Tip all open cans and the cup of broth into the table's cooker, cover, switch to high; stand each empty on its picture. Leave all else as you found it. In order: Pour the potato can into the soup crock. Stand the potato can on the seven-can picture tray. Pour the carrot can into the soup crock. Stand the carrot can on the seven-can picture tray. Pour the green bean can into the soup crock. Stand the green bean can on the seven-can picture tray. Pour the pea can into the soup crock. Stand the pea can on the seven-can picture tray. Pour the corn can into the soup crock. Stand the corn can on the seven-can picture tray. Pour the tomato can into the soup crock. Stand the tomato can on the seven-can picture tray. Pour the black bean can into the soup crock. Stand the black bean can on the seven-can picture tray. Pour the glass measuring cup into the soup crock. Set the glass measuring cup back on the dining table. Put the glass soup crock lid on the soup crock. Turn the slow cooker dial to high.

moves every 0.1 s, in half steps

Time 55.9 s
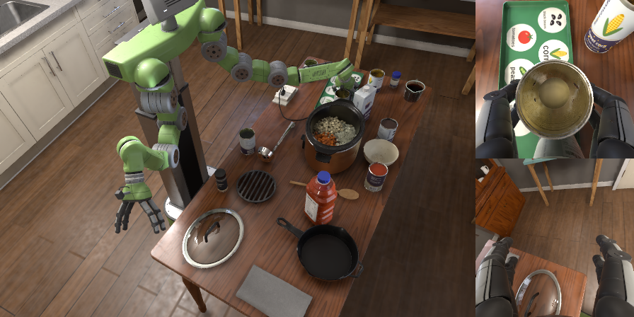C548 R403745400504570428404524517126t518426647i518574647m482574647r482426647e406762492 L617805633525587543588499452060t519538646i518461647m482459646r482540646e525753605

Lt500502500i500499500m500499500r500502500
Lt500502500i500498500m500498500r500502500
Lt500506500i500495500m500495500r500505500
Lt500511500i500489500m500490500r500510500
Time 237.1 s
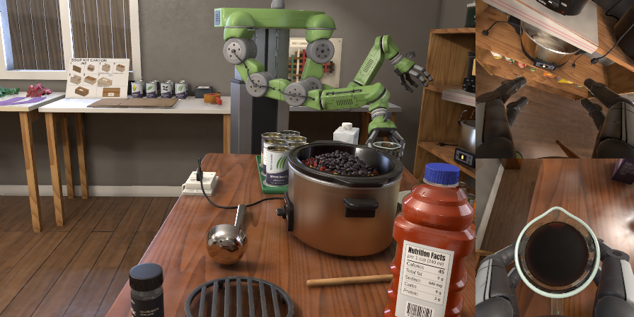C515 R633599624502577436400500496070t518459647i518545647m482546647r482459647e564554702 L713550770570570490521465409090t518554646i518447647m482446647r482554646e625570775

R496472500
R492446498i500475496
R480428492t500515498
R456418482498498500500
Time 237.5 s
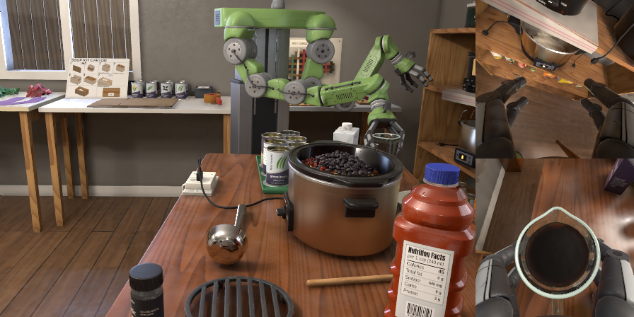C515 R631589623502577436400500496070t518459646i518545647m482546647r482460646e563552701 L713550770570570490521465409090t518554646i518447647m482446647r482554646e626570775

R432424469500496500500
R418428459500496500500
R416436455500496500500
R414440455500496500500
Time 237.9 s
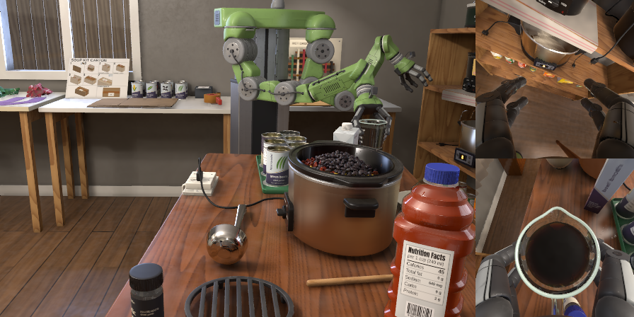C515 R615576615505576436400500492070t518459646i518545647m482546647r482460646e554553699 L713550770570570490521465409090t518554646i518447647m482446647r482554646e625570775

R414440457500496500500
R412440457500494500500
R412442455500494502500
R412444455500494502500
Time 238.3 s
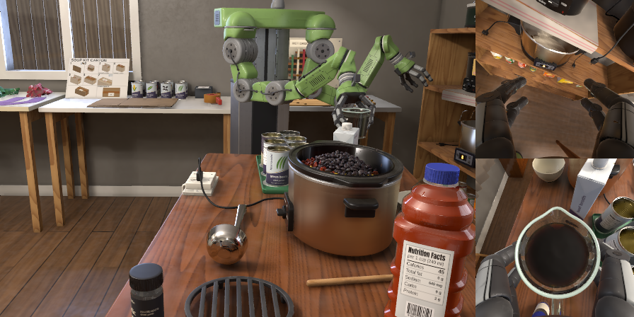C515 R598565606508577436401500488070t518459646i518545647m482546647r482460646e545552695 L713550770570570490521465409090t518554646i518447647m482446647r482554646e626570775

R412444455500496500500
R410444457500496500500
R412444457500496500500
R412442457500496500500
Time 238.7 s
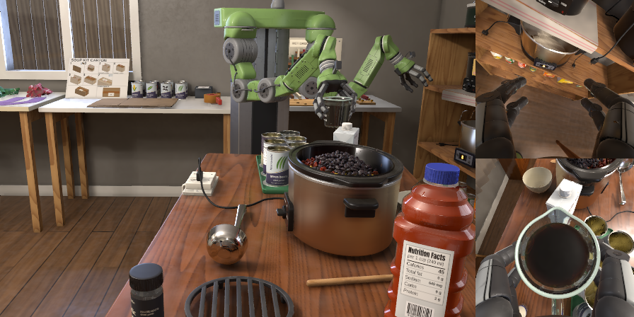C515 R582555598510577437401500485070t518459646i518545647m482546647r482460646e537549690 L713550770570570490521465409090t518554646i518447647m482446647r482554646e626570775

R412444457500496500500
R416444459498496500500
R422448461
R436456469500498502500
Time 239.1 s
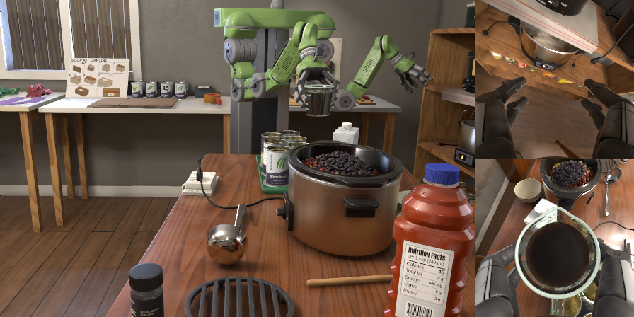C515 R564544588512576436402500482070t518459646i518545647m482546647r482460646e530544684 L713550770570570490521465409090t518554646i518447647m482446647r482554646e626570775

R452464480
R474478492
hold
hold
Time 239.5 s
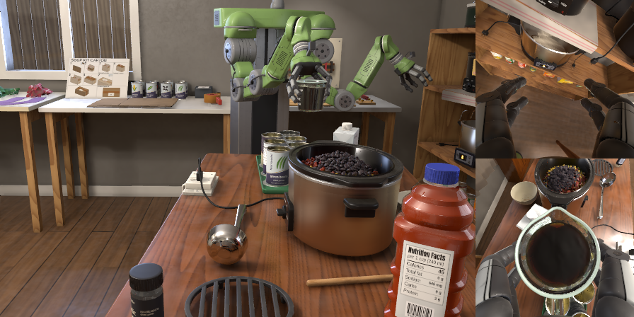C515 R559541586512577437402500481070t518459646i518545647m482546647r482460646e527541681 L713550770570570490521465409090t518554646i518447647m482446647r482554646e626570775

hold
hold
hold
R498494504
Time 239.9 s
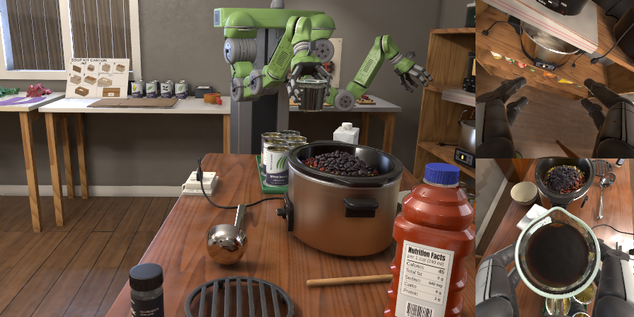C515 R559541586512577437402500482070t518459646i518545647m482546647r482460646e527541681 L713550770570570490521465409090t518554646i518447647m482446647r482554646e626570775

hold
hold
hold
hold
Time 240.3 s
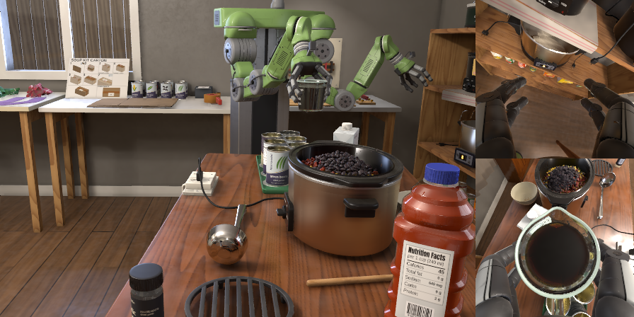C515 R559541586512577437402500482070t518459646i518545647m482546647r482460646e527541681 L713550770570570490521465409090t518554646i518447647m482446646r482554646e626570775

hold
B500499500
L498498502 B499495502
B497489505
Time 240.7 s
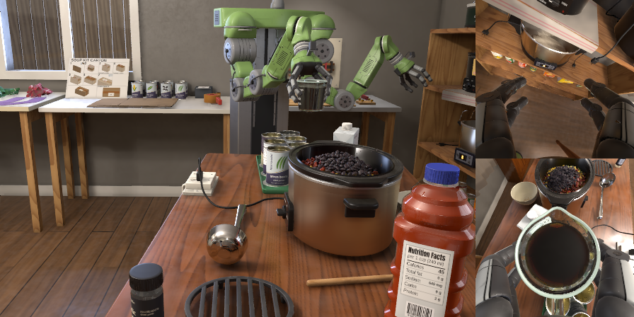C515 R559541586512577437402499481070t518459646i518545647m482546647r482460646e527541681 L712551770570570490522465409090t518554646i518447647m482446647r482554646e625570775

B494482509
R492494502500498498500 B492474512
R492494504 B491467515
B490461518
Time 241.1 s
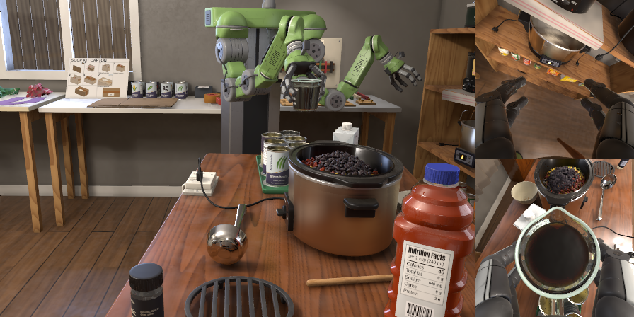C515 R555541586515576437403500477070t518459646i518545647m482546647r482460646e519541679 L702551774571570492524465410090t518554646i518447647m482446647r482554646e615570776

B488456521
B487451524
B486445526
B485441528
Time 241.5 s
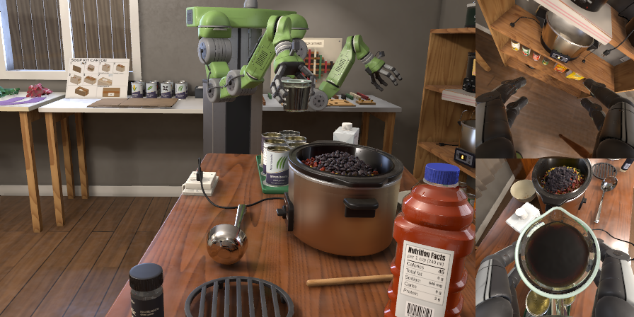C515 R548541584519577438404500471070t518459646i518545647m482546647r482460646e505541675 L682551782571570497530465411090t518554646i518447647m482446647r482554646e594570778

B483437530
B482433532
B482430533
B482428534
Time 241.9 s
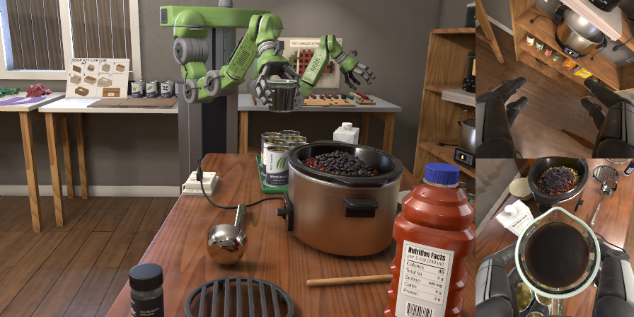C515 R535541580525576441408500461070t518459646i518545647m482546647r482460646e487541667 L648550790571570504539465415090t518554646i518447647m482446647r482554646e566570778

B481427535
B481425536
B481425535
B481426535
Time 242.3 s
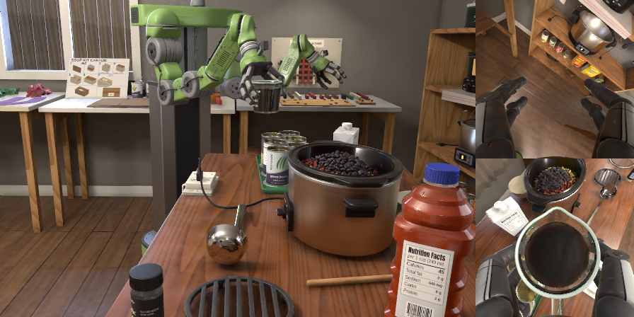C515 R523541574531577443412500452070t518459646i518545647m482546647r482460646e467541657 L615550795570570511548465419090t518554646i518447647m482446647r482554646e534570774

B481427534
B482429534
B482431533
B483435531
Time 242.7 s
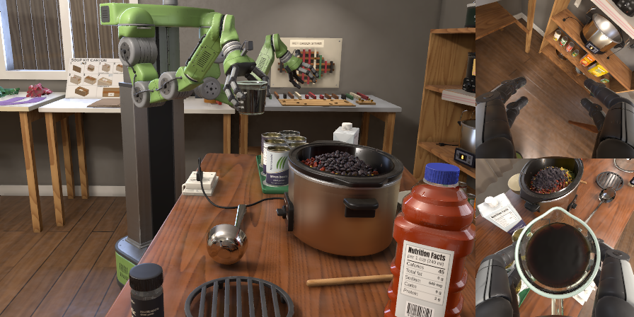C515 R514541569536577446417500445070t518459646i518545647m482546647r482460646e448541645 L587550797569570517554465424090t518554646i518447647m482446647r482554646e504570768

B484439529
B485443527
B486448525
B487453522
